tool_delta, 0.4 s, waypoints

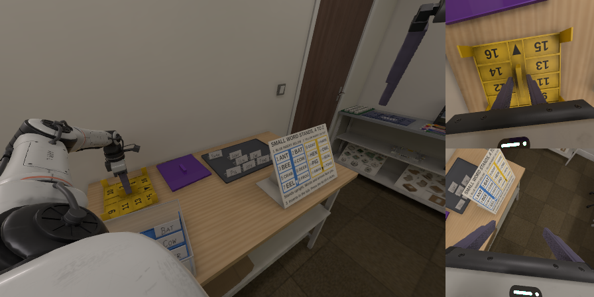R 348 66 259, 27 91 31, 75 0 -66, 128. L -445 544 577, 0 100 0, 55 0 -84, 36. Base. Camera 587, 0 50 87, 100 0 0

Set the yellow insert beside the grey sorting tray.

R500500500 L500500502501500500464 B500500500
